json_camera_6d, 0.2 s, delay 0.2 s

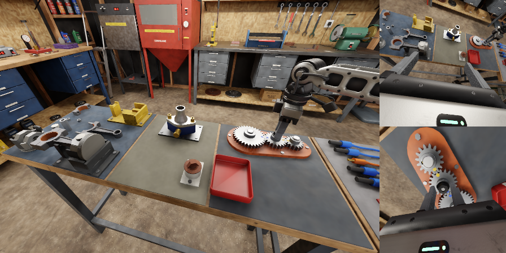R 316 19 519, -1 80 60, -49 53 -70, 34. L -295 -26 144, 32 5 95, 94 12 -32, 110. Base. Head -9 37. Camera 394, 0 -80 -60
{"right": {"position": [0.316, 0.019, 0.519], "rotation": [0.874, 0.297, -0.383, -0.485, 0.526, -0.698], "gripper": 0.034}, "left": {"position": [-0.295, -0.026, 0.144], "rotation": [0.133, -0.991, 0.006, 0.938, 0.124, -0.325], "gripper": 0.110}, "base": [0.000, 0.000, 0.000], "head": [-0.152, 0.648]}

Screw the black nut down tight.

{"right": {"position": [0.316, 0.019, 0.519], "rotation": [0.990, 0.091, -0.110, -0.142, 0.596, -0.790], "gripper": 0.034}, "left": {"position": [-0.295, -0.026, 0.144], "rotation": [0.133, -0.991, 0.006, 0.938, 0.124, -0.325], "gripper": 0.110}, "base": [0.000, 0.000, 0.000], "head": [-0.149, 0.649]}
